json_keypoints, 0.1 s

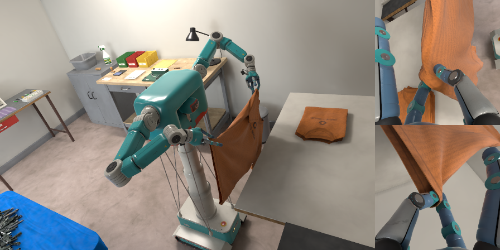R 366 -228 1237, 38 72 -58, 26 52 82, 0, tips 0 -2 123, 75 0 122, 0 4 127, -75 0 122. L 366 362 1159, 33 -72 -61, -88 -48 8, 0, tips 0 2 124, 83 0 119, 0 -11 126, -83 0 119. Base. Camera 952 -1074 2000, -54 65 -54, 84 50 -23
{"right": {"points": [320.6, -314.2, 1306.3, 363.5, -232.8, 1228.6, 368.8, -222.5, 1244.9], "thumb": [0.0, -2.0, 123.0], "index": [75.1, 0.0, 121.8], "middle": [0.0, 4.2, 127.1], "ring": [-75.2, 0.0, 121.8]}, "left": {"points": [325.8, 447.8, 1232.4, 357.3, 357.1, 1159.8, 374.8, 366.6, 1158.2], "thumb": [0.0, 1.9, 124.5], "index": [82.7, 0.0, 119.1], "middle": [0.0, -10.8, 125.6], "ring": [-82.9, 0.0, 118.9]}, "base": [0.0, 0.0, 0.000]}

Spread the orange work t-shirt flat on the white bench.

{"right": {"points": [321.1, -314.1, 1302.6, 364.1, -232.8, 1224.9, 369.4, -222.5, 1241.2], "thumb": [0.0, 27.8, 96.3], "index": [75.8, 0.0, 122.0], "middle": [0.0, -44.8, 79.1], "ring": [-75.6, 0.0, 121.4]}, "left": {"points": [326.3, 448.8, 1229.7, 357.8, 358.1, 1157.1, 375.3, 367.6, 1155.5], "thumb": [0.0, -30.5, 95.4], "index": [84.9, 0.0, 117.3], "middle": [0.0, 33.1, 81.5], "ring": [-84.4, 0.0, 117.2]}, "base": [-0.2, 0.0, 0.000]}
